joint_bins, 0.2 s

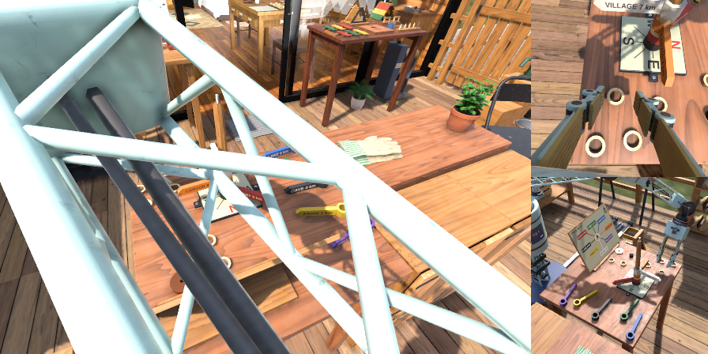R joints -19 72 48 -28 76 -55, 1011 185 83, -6 -50 -86, -100 9 1, 56. Torso joints 148. Base. Camera 350 144 617, 66 -32 -68, -41 -91 3

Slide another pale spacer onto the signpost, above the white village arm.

126 129 134 120 120 123 86 128 128 128 128
